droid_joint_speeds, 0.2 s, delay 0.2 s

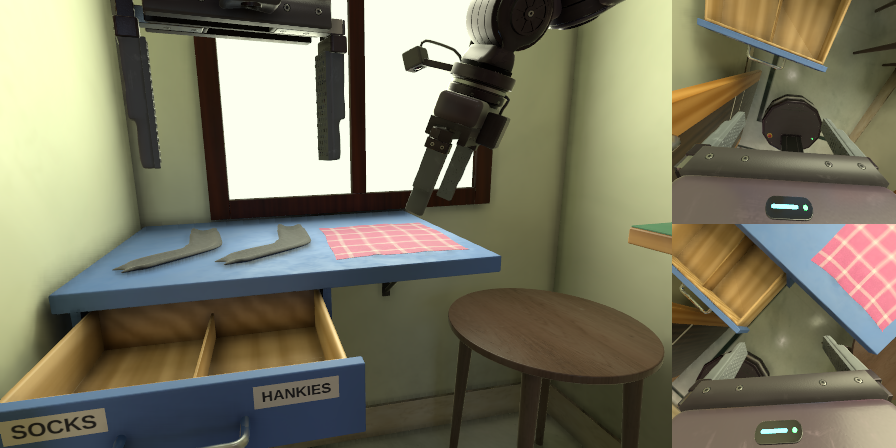R joints 22 24 -29 75 -52 -47 43, 548 -148 872, 29 20 -93, 57 -82 0, 110. L joints 0 0 -18 102 0 -102 19, 431 105 940, 0 0 -100, 0 -100 0, 110. Torso joints 895. Base. Camera 161 161 941, 89 -40 -21, -41 -91 -3

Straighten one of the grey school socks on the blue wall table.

[-0.24, -0.35, 0.50, -0.11, 0.26, -0.24, -1.02, 0.00, 0.00, 0.00, 0.00, -0.01, 0.00, 0.01, 0.00, 0.00, 0.003, 0.000, 0.000, 0.00]
